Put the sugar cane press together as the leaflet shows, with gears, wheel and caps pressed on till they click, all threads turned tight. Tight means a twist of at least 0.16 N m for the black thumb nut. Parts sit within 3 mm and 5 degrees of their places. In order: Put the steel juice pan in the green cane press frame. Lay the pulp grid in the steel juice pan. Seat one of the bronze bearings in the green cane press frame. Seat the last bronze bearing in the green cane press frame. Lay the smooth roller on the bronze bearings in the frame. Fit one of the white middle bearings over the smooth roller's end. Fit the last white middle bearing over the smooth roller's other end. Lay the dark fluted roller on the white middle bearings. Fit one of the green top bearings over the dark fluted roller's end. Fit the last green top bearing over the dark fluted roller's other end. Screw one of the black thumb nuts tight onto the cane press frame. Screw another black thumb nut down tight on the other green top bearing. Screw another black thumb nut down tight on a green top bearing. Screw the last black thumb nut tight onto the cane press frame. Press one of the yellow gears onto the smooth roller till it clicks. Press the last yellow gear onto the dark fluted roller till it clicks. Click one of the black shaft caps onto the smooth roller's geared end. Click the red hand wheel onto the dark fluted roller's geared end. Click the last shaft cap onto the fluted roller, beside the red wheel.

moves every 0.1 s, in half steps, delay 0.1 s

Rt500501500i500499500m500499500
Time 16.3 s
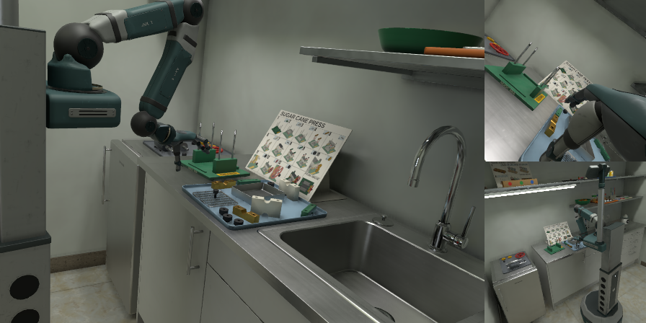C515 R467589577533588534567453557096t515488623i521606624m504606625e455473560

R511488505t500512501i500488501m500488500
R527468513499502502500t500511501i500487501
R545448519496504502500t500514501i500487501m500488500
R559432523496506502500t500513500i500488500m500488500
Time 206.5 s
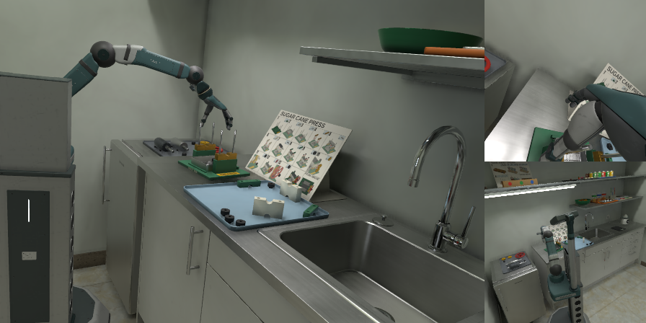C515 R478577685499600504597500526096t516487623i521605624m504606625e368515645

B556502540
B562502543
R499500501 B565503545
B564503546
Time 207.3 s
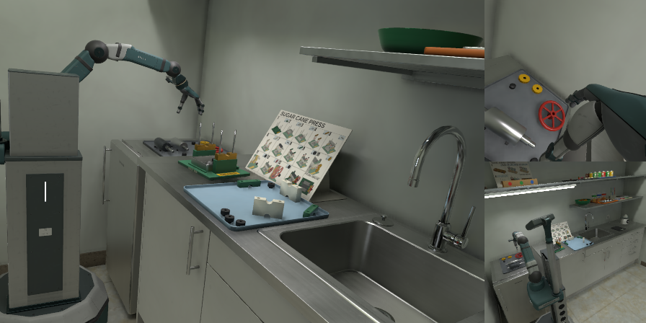C515 R439577766498600503588500548096t516487623i521605624m504606625e342515701

R501500497 B521501513
R504500492
R502498496
hold
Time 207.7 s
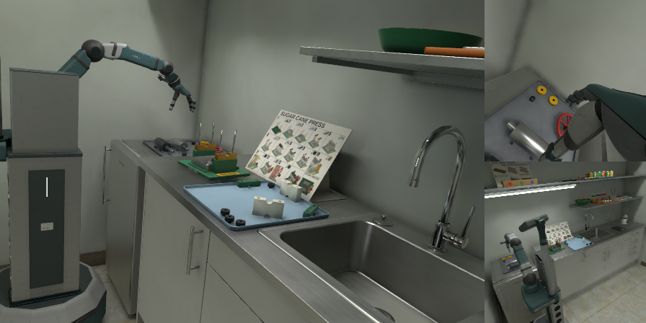C515 R429577781498600503585500552096t516487623i521605624m504606625e334515712

hold
hold
hold
B500500500
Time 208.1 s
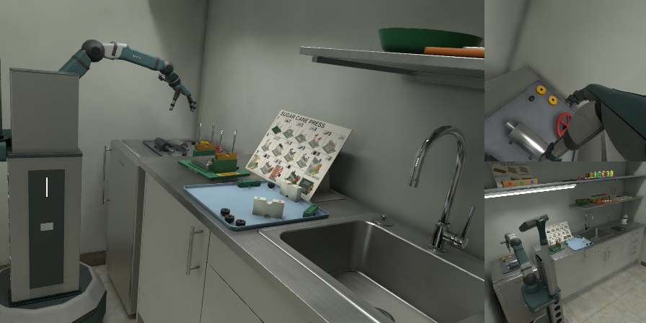C515 R429576781498600503585500552096t516487623i521605624m504606625e335515711

hold
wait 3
E490500
E465500
E432500
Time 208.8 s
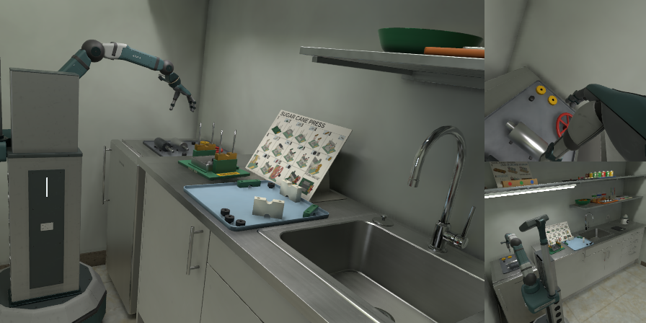C515 R429576781498600503585500552096t516487623i521605624m504606625e335515711

E404500
E392500
E401500
E428500
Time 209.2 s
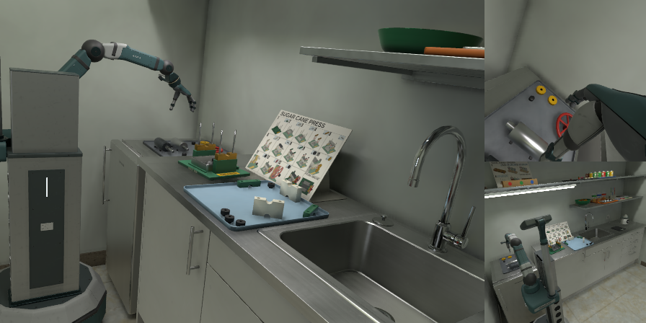C515 R429576781498600503585500552096t516487623i521605624m504606625e335515711

hold
hold
hold
hold
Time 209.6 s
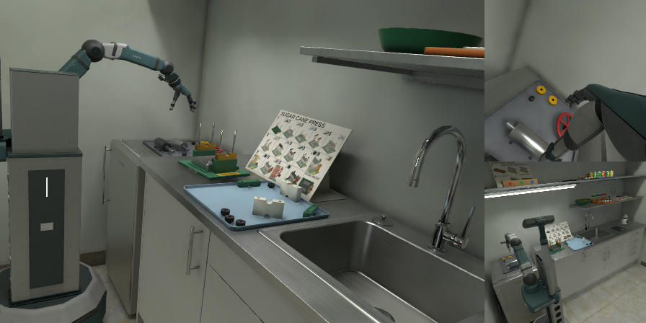C515 R429576781498600503585500552096t516487623i521605624m504606625e335515711

hold
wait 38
R500504500t500503501i500499501m500499500
R500524500t500516502i500490502m500488500
R501550498i500485501
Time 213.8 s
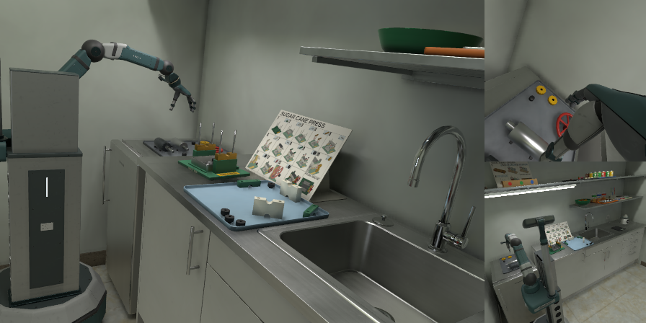C515 R429577781498600503585500552096t516489623i521605624m504606625e335515711

R501572498m500488500
R501586498t499502499i500497499m500495500
R501590498i500499500m500499500
R503586499t500506500i500495501m500497500
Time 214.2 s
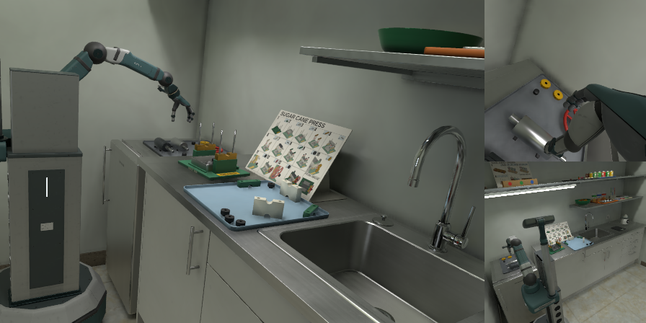C515 R429593781498600503585500552074t515503625i521592625m504593625e337516713

R501574498t500501500i500499500m500498500
R501560498
R501546498
R501532498t500498500i500501500
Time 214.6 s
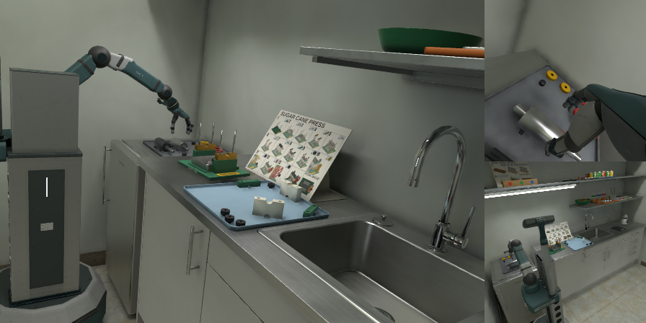C515 R429608780498600503585500552071t515504624i521590625m504591625e340520715

R501518498
hold
hold
hold
hold
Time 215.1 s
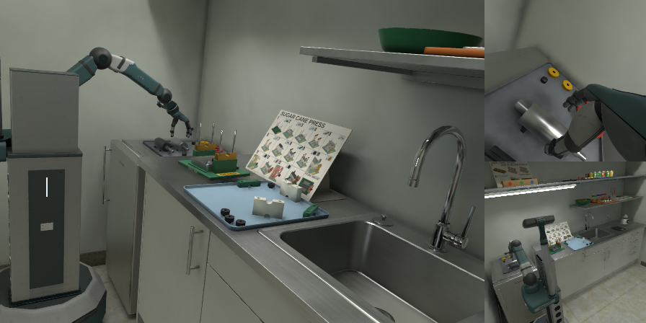C515 R430611780498600503585500552073t515503625i521591625m504591625e341522716

R499524502
R497546503
R497554503
R497548503
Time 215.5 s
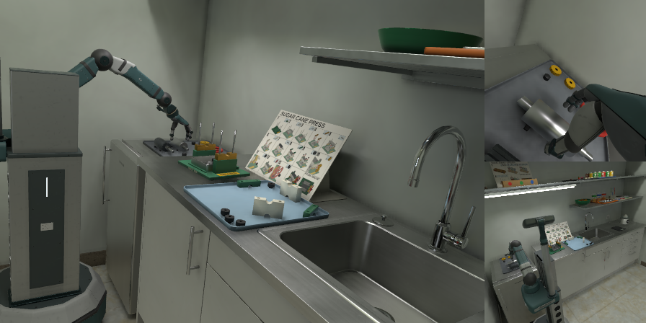C515 R429618781498600503585500552073t515503625i521591625m504591625e343523717

R499542502
R499536502
R499520502
hold
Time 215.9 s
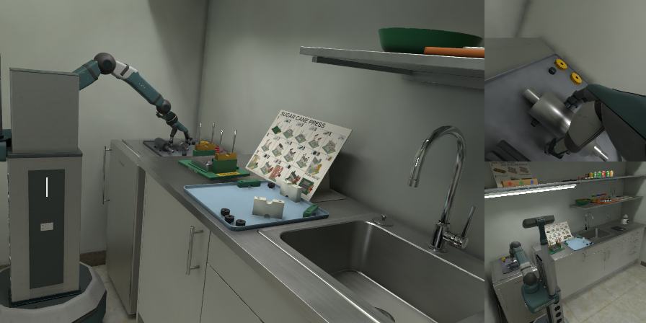C515 R429626781498600503585500552073t515503625i521591625m504591625e345527719

hold
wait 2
Rt500511500i500488500m500488500
hold
Rt500511500i500488500m500488500
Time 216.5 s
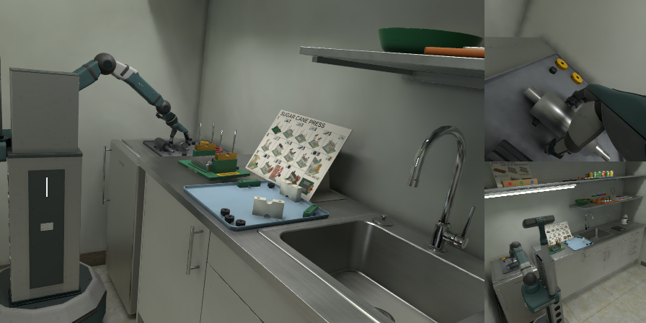C515 R429626781498600503585500552069t515504625i521589625m504589626e345527719

Rt500510500i500488500m500488500
Rt500509500i500495500m500495500
Rt500505500i500499500m500499500
Rt501513498i500491498m500496498
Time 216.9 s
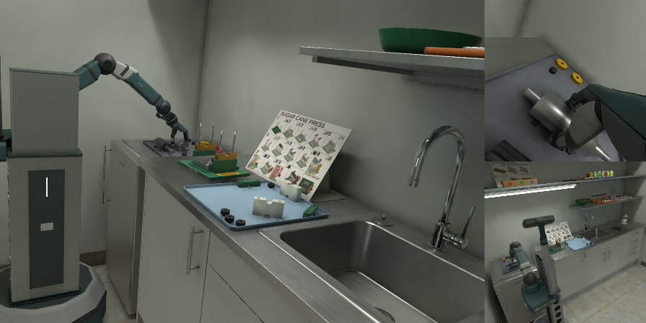C515 R429626781498600503585500552044t515516625i521575626m505575626e345527719

Rt502528492i499480495m500489496
Rt504539486i499472491m500484495
Ri499473492
Rt504540485i499470491m500482495
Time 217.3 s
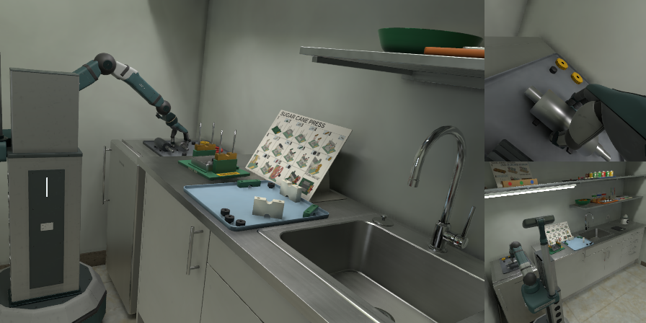C515 R429627781498600503585500552040t515519624i521574625m504575625e346527719

hold
R501486498t504539486i500471491m500483495
R501470498t504537487i501473492m501485495
R496442500t503534489i501476493m501486496
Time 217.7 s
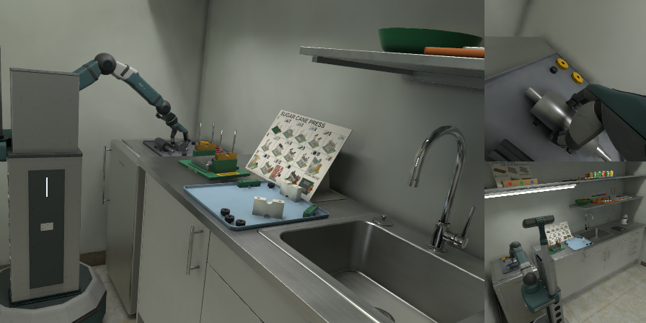C515 R429626781497600503585501552040t515519624i520573625m504574625e345527719

R484414502501498498500t502530491i499478494m501487496
R472392506501496498500t502527493i499480495m500488497
R459388509500494500500t502525494i499482496m500489497
R453392509500494500500t502524494i499483496
